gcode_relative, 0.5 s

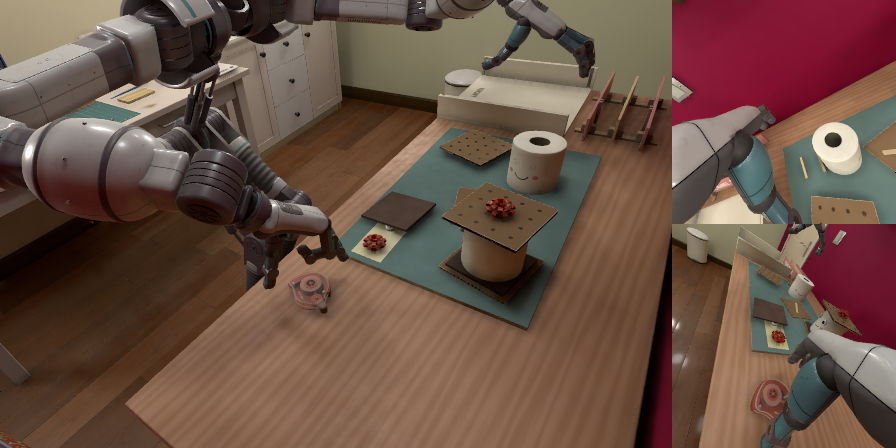R 596 -489 864, 1 -1 -100, 63 78 0, 85, tips 21 -13 152, 21 129 153, 8 54 93. L 859 118 1022, 0 0 -100, -100 0 0, 119, tips 21 44 130, 30 -160 131, 6 -160 132. Base. Camera 951 -938 1396, -42 67 -61, 88 47 -9

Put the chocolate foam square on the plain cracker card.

T1 G91 G1 X-55.5 Y25.6 Z28.0 A0.2 B0.3 C3.2 S58.6
T1 M100 (thumb) 0.3 17.9 0.6
T1 M100 (index) 0.0 -16.1 1.7
T2 G91 G1 X-42.8 Y-73.4 Z-32.2 A-0.2 B-1.6 C-2.9 S119.0
T2 M100 (thumb) -0.1 -16.4 13.4
T2 M100 (index) -0.1 16.5 13.9
T2 M100 (middle) 0.0 16.6 14.7
